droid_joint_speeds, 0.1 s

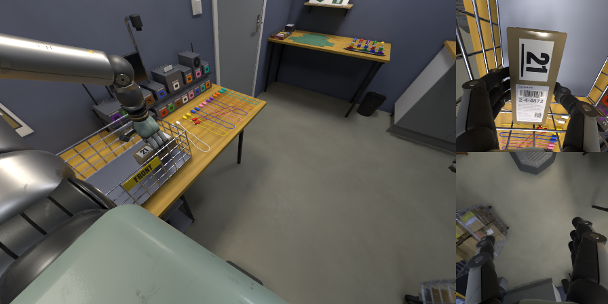R joints 165 39 -141 108 -83 51 75, 439 -305 394, 0 0 -100, 48 88 0, 126, tips 0 -75 145, 23 74 147, 0 74 147, -23 74 147. L joints -6 117 -13 113 -61 17 22, 382 526 124, 0 0 -100, 7 100 0, 63, tips 0 41 145, 23 -39 147, 0 -39 147, -23 -39 147. Torso joints 691. Base. Head 29 49. Camera 122 39 615, 58 32 -75, 48 -88 0

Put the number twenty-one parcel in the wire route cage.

[0.00, 0.00, 0.00, 0.00, 0.00, 0.00, 0.00, 0.00, 0.000, 0.000, 0.000, 0.000, 0.000, 0.000, 0.000, 0.000, 0.000, 0.000, 0.000, 0.000, -0.41, -0.16, 0.20, -0.06, 0.12, -0.22, 0.03, 0.62, 0.000, 0.000, 0.000, 0.000, 0.000, 0.000, 0.000, 0.000, 0.000, 0.000, 0.000, 0.000, 0.000, 0.000, 0.000, 0.00, 0.00, 0.00]
